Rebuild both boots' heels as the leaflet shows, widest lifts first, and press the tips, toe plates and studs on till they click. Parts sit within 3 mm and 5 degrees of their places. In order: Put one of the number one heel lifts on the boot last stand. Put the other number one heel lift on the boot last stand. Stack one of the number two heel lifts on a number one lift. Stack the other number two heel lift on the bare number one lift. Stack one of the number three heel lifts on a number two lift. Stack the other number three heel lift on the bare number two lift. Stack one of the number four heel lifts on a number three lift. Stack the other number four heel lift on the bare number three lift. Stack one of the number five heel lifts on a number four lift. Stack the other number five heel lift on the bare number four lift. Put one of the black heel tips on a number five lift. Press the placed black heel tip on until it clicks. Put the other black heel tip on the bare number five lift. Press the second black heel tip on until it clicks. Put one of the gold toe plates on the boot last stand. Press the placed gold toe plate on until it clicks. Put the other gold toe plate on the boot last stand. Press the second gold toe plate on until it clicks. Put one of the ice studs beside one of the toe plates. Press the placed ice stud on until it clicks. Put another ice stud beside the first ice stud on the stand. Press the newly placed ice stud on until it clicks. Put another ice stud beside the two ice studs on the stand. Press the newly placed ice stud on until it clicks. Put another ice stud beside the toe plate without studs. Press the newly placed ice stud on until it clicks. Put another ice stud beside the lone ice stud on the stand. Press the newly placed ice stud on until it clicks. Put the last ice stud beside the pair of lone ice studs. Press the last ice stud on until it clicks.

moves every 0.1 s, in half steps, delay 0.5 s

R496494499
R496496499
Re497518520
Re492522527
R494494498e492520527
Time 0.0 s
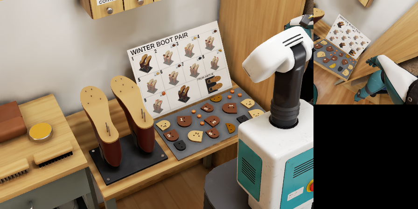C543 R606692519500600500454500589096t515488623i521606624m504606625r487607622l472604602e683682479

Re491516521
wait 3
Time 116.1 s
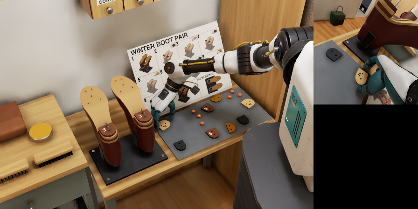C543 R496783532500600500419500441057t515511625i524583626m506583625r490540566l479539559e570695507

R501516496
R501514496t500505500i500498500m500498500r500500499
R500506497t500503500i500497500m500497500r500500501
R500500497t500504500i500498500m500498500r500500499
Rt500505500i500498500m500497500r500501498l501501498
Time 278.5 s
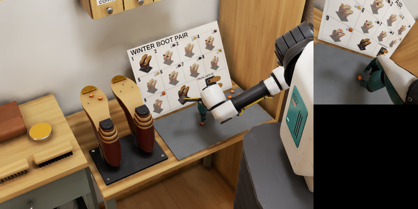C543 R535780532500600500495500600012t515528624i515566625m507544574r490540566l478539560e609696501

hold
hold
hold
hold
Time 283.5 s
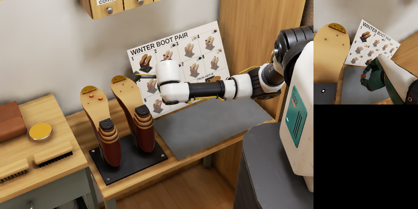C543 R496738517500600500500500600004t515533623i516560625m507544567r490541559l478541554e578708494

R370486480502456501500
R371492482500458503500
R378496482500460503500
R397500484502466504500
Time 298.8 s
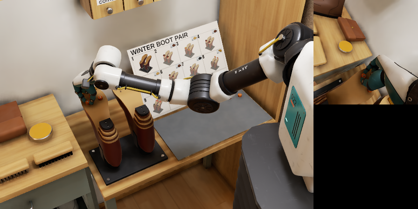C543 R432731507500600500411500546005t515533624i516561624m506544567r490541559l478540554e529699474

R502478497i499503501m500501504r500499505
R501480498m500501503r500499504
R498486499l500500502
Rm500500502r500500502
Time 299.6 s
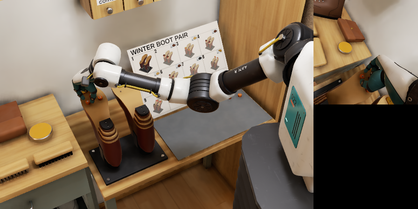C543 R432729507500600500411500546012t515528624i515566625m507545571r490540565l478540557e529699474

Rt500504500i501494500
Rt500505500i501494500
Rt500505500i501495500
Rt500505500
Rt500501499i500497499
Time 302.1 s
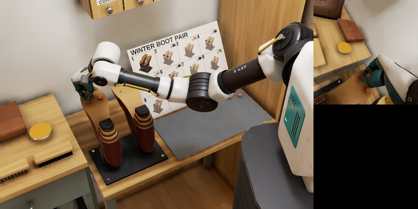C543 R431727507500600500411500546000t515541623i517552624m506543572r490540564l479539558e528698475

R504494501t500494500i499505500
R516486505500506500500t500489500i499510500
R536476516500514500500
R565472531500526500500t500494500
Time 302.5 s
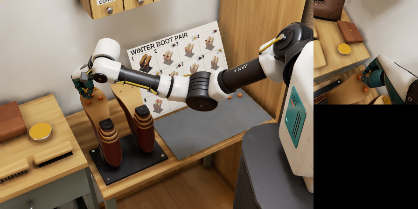C543 R432725507500600500411500546000t515538624i516556626m506543574r490540566l479539560e528698475

R592474548500540500500
R611486560500552500500
R618496566500560500500
R618510571501564498500
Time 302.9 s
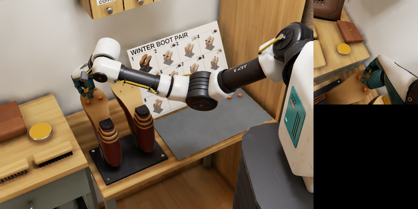C543 R433724508500600500413500549006t515531624i516562626m506544575r490540566l479539560e530698477

R618522574500568497500
R613536570498566499500
R612546569500566500500
R608556566501564498500
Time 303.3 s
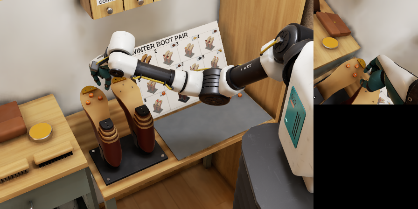C543 R451720518499600500430500572012t515528624i515566626m506544575r490540566l479539560e545702489

R604562565501560498500
R602566561498556499500
R605570558498554499500
R604572552501550498500
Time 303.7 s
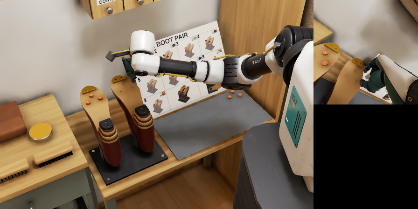C543 R474726533499600500469500595012t515527624i515566626m506544575r490540566l479539560e563698503

R604574550501544498500
R606574546500538500500
R607570545500532500500
R612568539500528500500
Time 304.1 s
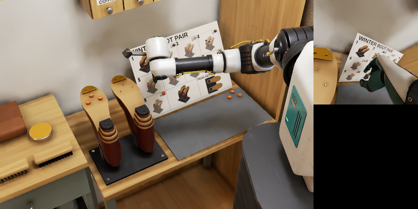C543 R495740546500600499510501599012t515527624i515566626m506544575r490540566l479539560e576691511

R615564535500524500500
R617560532501518498500
R622556530501512498500
R625552526500508500500
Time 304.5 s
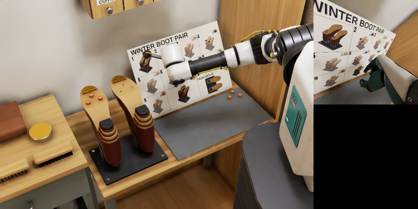C543 R517756557500600500539500592012t515527624i515566626m506544575r490540566l479539560e585685515

R624544525500504500500
R606534518
R582528512500498500500
R547524505
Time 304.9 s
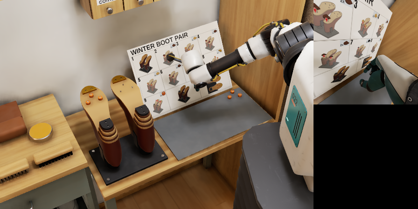C543 R540769565500600500552500585012t515527624i515566626m506544575r490540566l479539560e594679517

R520522501
R502514497
R500506497501500498500
R500500497
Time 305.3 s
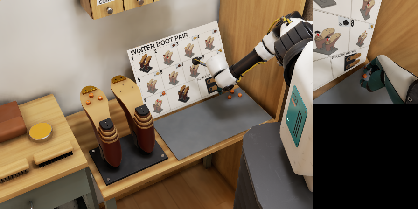C543 R561778569500600500555500584012t515527624i515566626m506544575r490540566l479539560e601675518

hold
hold
hold
hold
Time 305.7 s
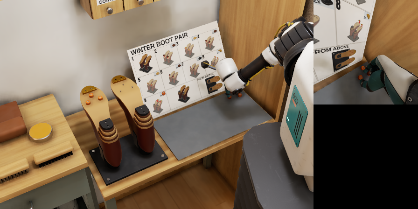C543 R568783570500600500554501584012t515527624i515566626m506544575r490540566l479539560e605680514

R497496498
R494496498
hold
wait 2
R500502497
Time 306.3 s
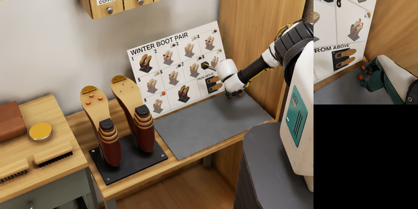C543 R568783570500600500554500584012t515527624i515566626m506544575r490540566l479539560e604680514

R498508496
R498514496
R498516496t500502500i500498500
R500514497t500506499i500494499m500500498r500500499l500500499
R500506497t500501500i500498500m499500500r500501500l501500500
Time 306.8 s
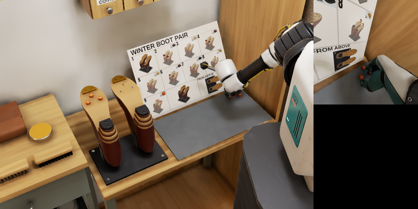C543 R567784570500600500554500584012t515527624i515566626m506544575r490540566l479539560e604681514

Rt500505499i500495499m500500499r500500499l500500499
R498500496t500500501i500499500m500500501r500500501l500500501
Rt500503500i500495500
Rt500503500i501495500
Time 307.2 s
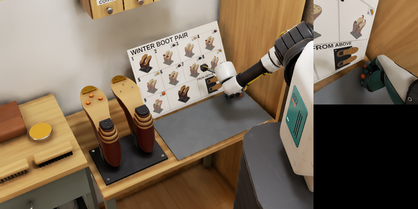C543 R567787570500600500554500584012t515528624i515565626m506544575r490540566l479539560e604685511

Rt500505500
Rt500502500i501496499r500500499
Rt500505499i501493498m500500498r500500497l500500498
Rm500500497l501500497
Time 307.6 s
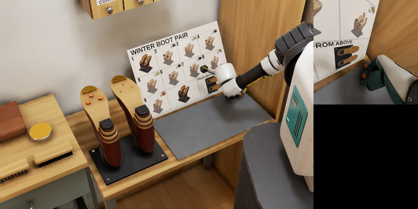C543 R567788570500600500554500584006t515532624i515562625m506543574r490540566l479539559e604687510

Rt500507498i501491498r500500497
R498504496t501506498m500500497r500500497l501501497
Rm500500497r500500497
R498498496
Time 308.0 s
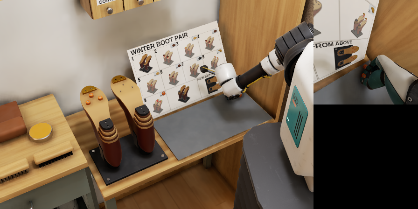C543 R567787570500600501554499584004t515533625i516561626m506544574r490540566l478539560e604687510

R498492496m500500497r500501498l500501498
R498482496
R500476497
R500478497
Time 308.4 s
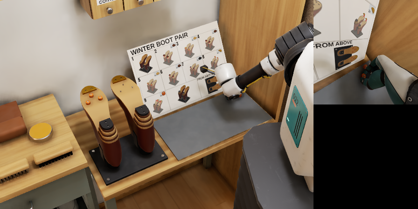C543 R567787570500600501554499584004t515533624i515560626m507544570r490540562l479540556e603687510

R498484496
hold
hold
R500496497
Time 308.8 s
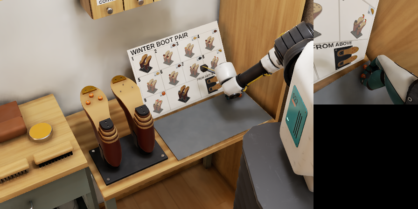C543 R567785570500600500554500584004t515533624i516559626m507544568r490541560l479541554e604684512

hold
hold
R484486495
R463474488
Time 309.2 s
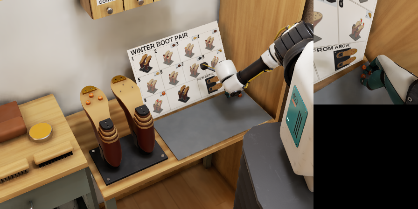C543 R567784570500600500554500584004t515533624i516559626m507544567r490541560l479541554e604681514

R431462481500502500500
R406452474
R390446468
R385440465
R386438463500498500500
R388434461500494500500
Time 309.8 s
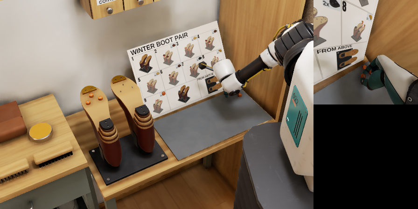C543 R564782569500600500554500584004t515533624i516559626m507544567r490541560l479541554e603680515

R390430461500492500500
R393426461500490500500
R394422459500488500500
R398420457500484500500
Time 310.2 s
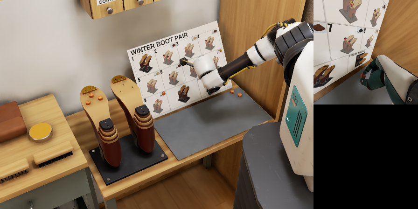C543 R544772563500600500555500584004t515533624i516559626m507544567r490541560l479541554e595681516

R402416455500480500500
R404416454500478500500
R402416453500478500500
R402418453500478500500
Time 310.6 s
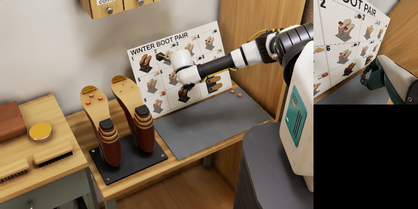C543 R522759556500600500550500586004t515533624i516559626m507544567r490541560l479541554e585687514

R398424452500478500500
R395436452500480500500
R389454453502486501500
R388470457502492501500
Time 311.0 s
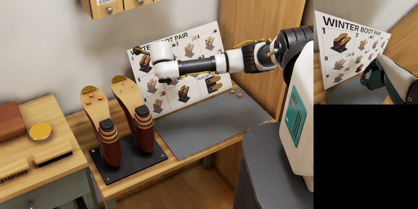C543 R501743547500600500539500592004t515533624i516559626m507544567r490541560l479541554e572695508

R407488466
R433502478
R466514488
R491520495502500501500
